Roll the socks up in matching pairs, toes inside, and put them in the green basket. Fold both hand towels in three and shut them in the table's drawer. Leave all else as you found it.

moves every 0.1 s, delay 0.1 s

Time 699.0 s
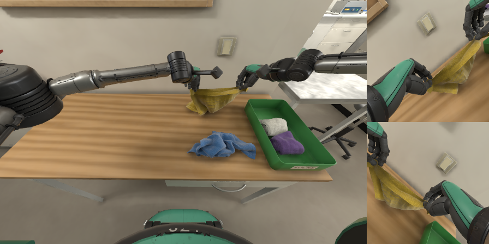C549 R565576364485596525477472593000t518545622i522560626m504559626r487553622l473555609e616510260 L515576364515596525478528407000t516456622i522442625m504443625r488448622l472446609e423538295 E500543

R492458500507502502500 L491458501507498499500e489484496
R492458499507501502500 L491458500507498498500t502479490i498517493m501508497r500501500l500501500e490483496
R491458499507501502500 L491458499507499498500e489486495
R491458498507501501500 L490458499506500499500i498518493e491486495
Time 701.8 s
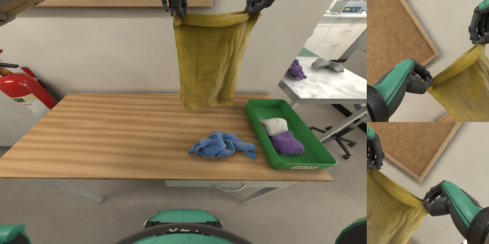C549 R551516364479581555483442580000t518545622i522560626m504559626r487552622l473555609e615498250 L500515364521581555483558421000t516455622i521441626m504443625r488450622l472448609e410518287 E500543

hold
hold
hold
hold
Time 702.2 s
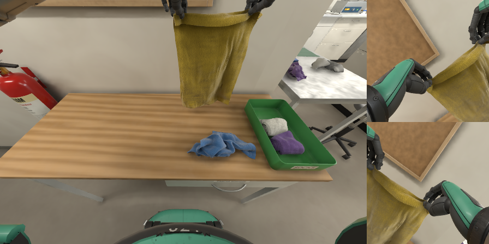C549 R551516364479581555483442580000t518545622i522560626m504559626r487552622l473555609e615498250 L500515364521581555483558421000t516455622i521441626m504443625r488450622l472448609e410518287 E500543

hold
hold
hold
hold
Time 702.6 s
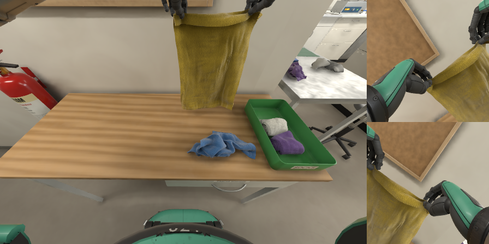C549 R551516364479581555483442580000t518545622i522560626m504559626r487552622l473555609e615498250 L500515364521581555483558421000t516455622i521441626m504443625r488450622l472448609e410518287 E500543

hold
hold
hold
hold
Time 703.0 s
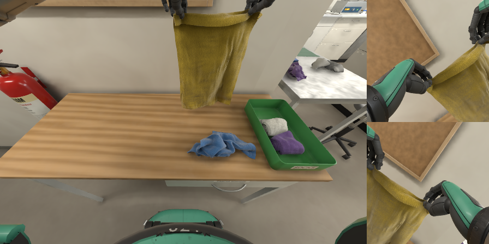C549 R551516364479581555483442580000t518545622i522560626m504559626r487552622l473555609e615498250 L500515364521581555483558421000t516455622i521441626m504443625r488450622l472448609e410518287 E500543

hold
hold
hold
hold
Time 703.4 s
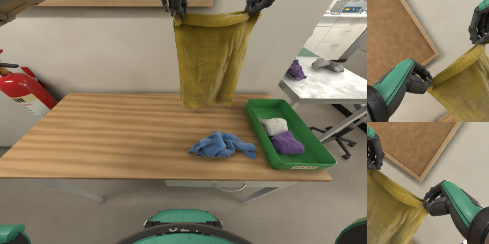C549 R551516364479581555483442580000t518545622i522560626m504559626r487552622l473555609e615498250 L500515364521581555483558421000t516455622i521441626m504443625r488450622l472448609e410518287 E500543

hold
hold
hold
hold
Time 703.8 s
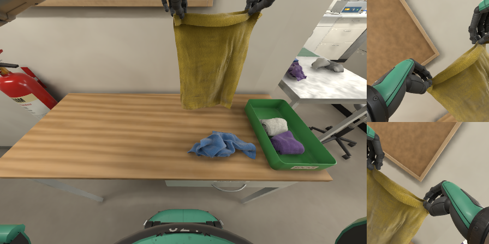C549 R551516364479581555483442580000t518545622i522560626m504559626r487552622l473555609e615498250 L500515364521581555483558421000t516455622i521441626m504443625r488450622l472448609e410518287 E500543

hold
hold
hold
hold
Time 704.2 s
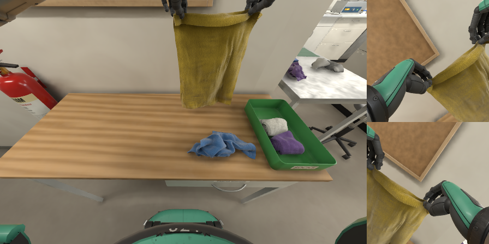C549 R551516364479581555483442580000t518545622i522560626m504559626r487552622l473555609e615498250 L500515364521581555483558421000t516455622i521441626m504443625r488450622l472448609e410518287 E500543

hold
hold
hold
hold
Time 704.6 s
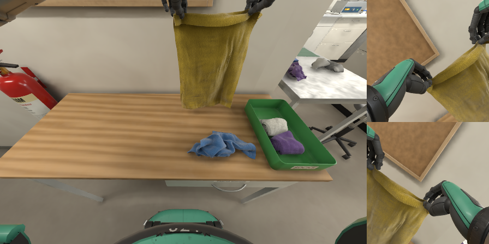C549 R551516364479581555483442580000t518545622i522560626m504559626r487552622l473555609e615498250 L500515364521581555483558421000t516455622i521441626m504443625r488450622l472448609e410518287 E500543

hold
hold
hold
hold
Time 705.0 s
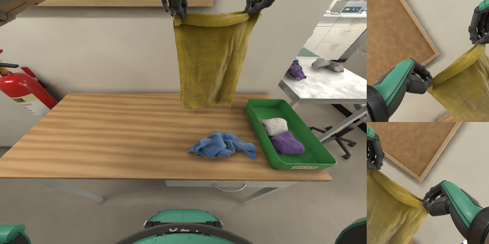C549 R551516364479581555483442580000t518545622i522560626m504559626r487552622l473555609e615498250 L500515364521581555483558421000t516455622i521441626m504443625r488450622l472448609e410518287 E500543

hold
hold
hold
B499503500
